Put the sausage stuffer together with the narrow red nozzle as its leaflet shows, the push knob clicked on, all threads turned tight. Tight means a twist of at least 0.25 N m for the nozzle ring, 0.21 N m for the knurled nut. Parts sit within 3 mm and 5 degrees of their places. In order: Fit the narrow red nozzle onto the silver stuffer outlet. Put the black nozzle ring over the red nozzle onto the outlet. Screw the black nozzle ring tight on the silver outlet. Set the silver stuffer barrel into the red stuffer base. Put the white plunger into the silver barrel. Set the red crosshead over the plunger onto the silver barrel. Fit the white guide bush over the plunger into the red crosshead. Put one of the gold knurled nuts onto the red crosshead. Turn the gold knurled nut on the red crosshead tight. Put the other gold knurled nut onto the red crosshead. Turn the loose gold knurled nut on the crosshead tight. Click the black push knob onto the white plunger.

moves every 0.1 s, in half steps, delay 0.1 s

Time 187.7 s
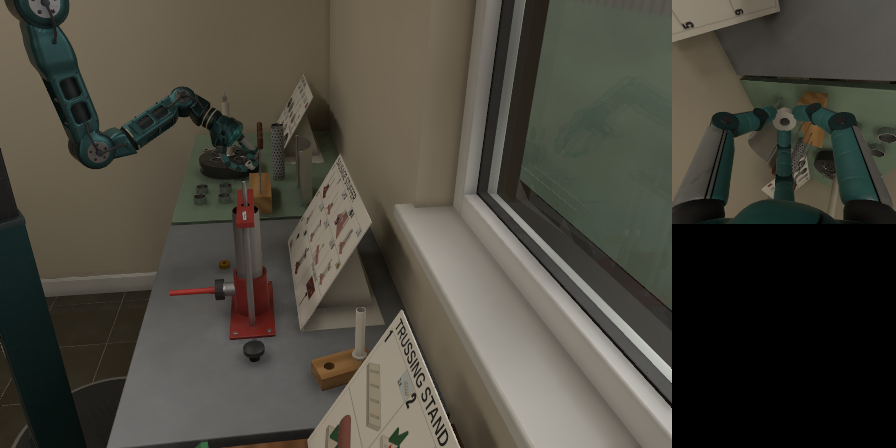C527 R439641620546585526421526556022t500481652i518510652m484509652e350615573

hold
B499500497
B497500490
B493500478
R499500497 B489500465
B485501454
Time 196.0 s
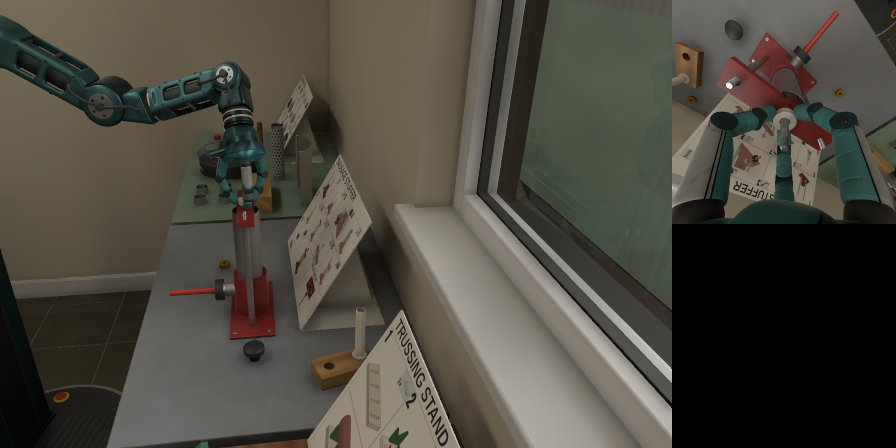C527 R452624516501600500470500595025t500480652i519511652m483510652e381577536

Ri503502500m497502500
Rt500497500
Rt500497500
Rm498501500
R500500500i499499500
R500496500i498499500
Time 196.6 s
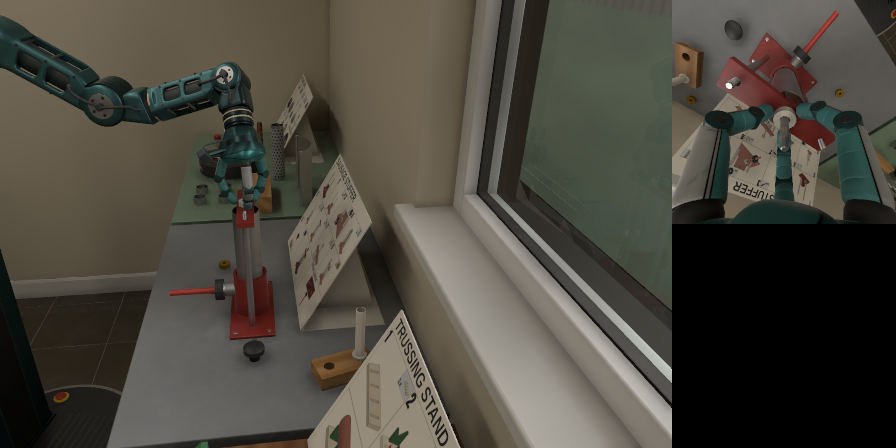C527 R452624516501600500470500595031t500476652i522513652m480511652e381577536

R500490500
R500482500
R498480501
R498484501i501500500
hold
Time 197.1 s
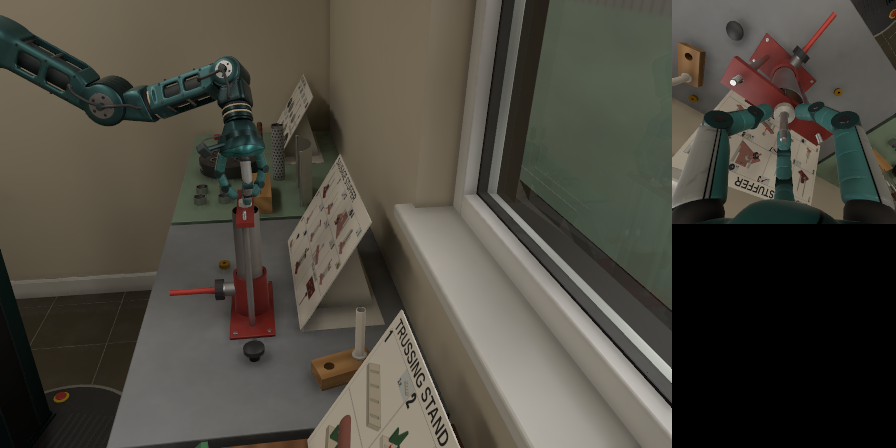C527 R452620516501600500470500595031t500475652i521512652m479512652e381577536

R500496500
hold
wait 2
Rt500504500i496498500m503498500
hold
Rm503498500
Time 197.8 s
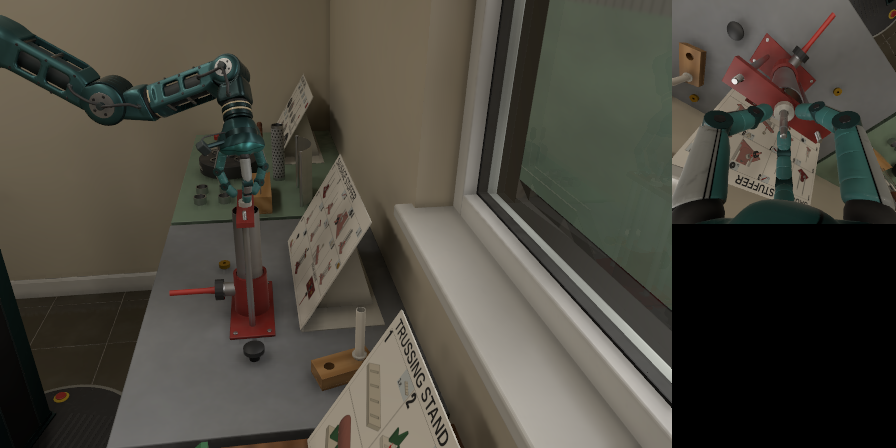C527 R452620516501600500470500595031t500476652i521512652m480512652e382576536

Rt500504500i496498500m504498500
Ri496498500
Rt500504500m504498500
Rt500501500i498499499m502499499
Rt500505498i493496497m508496497
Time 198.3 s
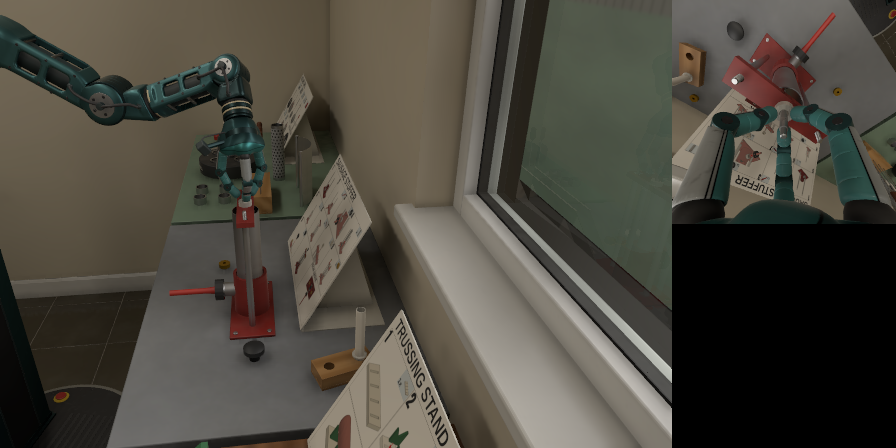C527 R452620516501600500470500595017t500483652i515508652m485509652e382576536

Rt500501500i499499500m501499500
Rt500504498i494497497m506497497
Rt500499502i502501502m497502502
Rt500501499i498499499m502499499
R500502500t500505498i493496497m507496497
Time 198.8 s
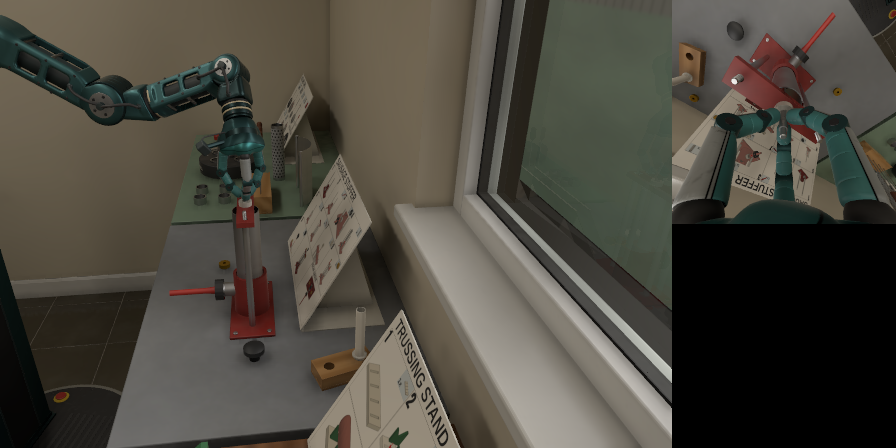C527 R452620516500600500470500595009t500486651i511506650m490506650e382576536

R500506500t500499501i502501501m498501501
R500510500i504502502m496502502
R500512500t500497502i505503502m495503503
R502510499
Ri501500501
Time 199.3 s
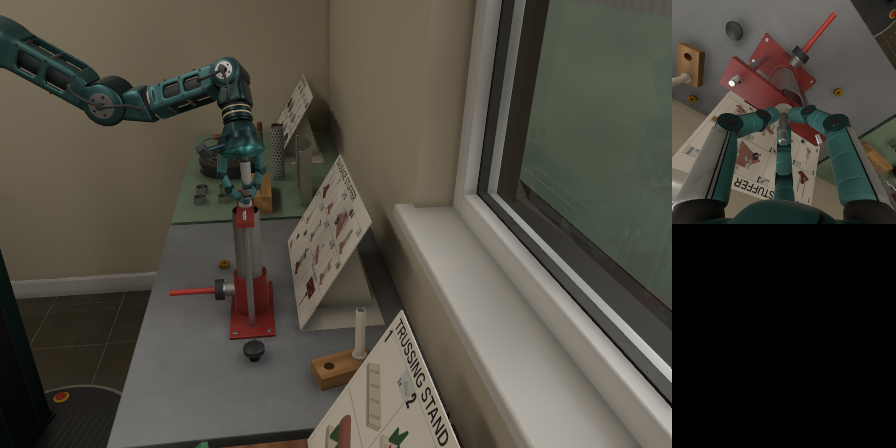C527 R451621516500600500470500595014t500484653i514508652m488507652e381577536

Rm498501501
Ri499500500
Rm497502502
R499500498t500495500i504502500m492505502
R499492498t500488500i510506500m485508502
R500480500t500484500i514508500m479512501
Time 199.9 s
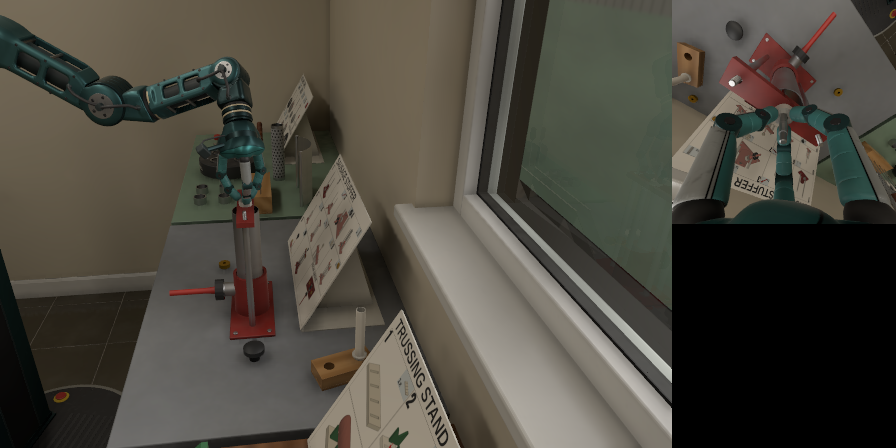C527 R451621516501600500470500595019t500481653i516509653m485509652e381577536

R500462500t500485500i514508500
R492456503499500496500m492504499
R482462502497498491500
R468484505495498487500m501500500
R456506507493498481500
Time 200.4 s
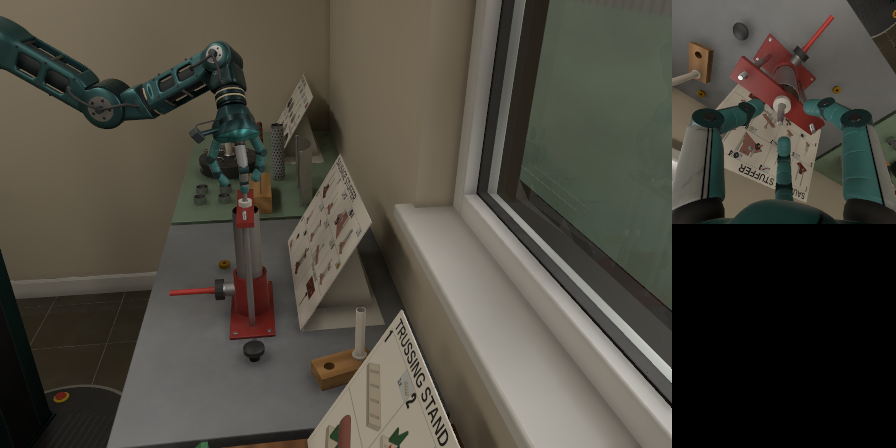C527 R450613516504600499470502595055t500464653i531518653m468519653e380578536

R444524509492496473500
R434536511491496469500
R424542514492494465500
R417548517491492463500
R413550518493490462500
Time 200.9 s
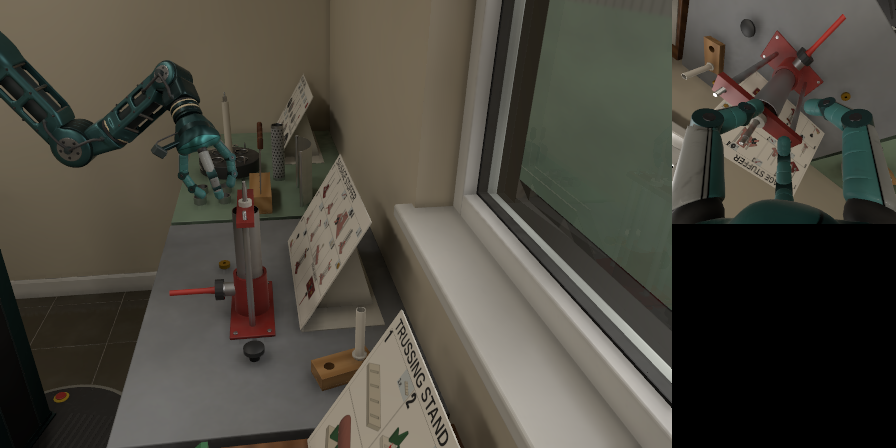C527 R436619519528596493469516594056t500464653i531518653m468518653e358601539

R412552521494488464500
R413554525495486468500
R415556530495484474500
R419558535494482483500
R427562541493480492500
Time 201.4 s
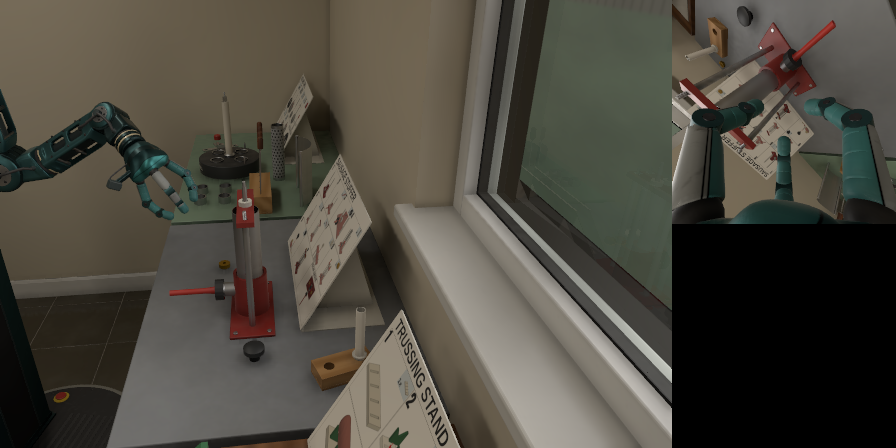C527 R412633526557582493464532588056t500464653i531518653m468518653e316616540

R439566549493476498500
R454568555492474503500
R473570561489472504500
R493572564487472507500
R511574566487472507500
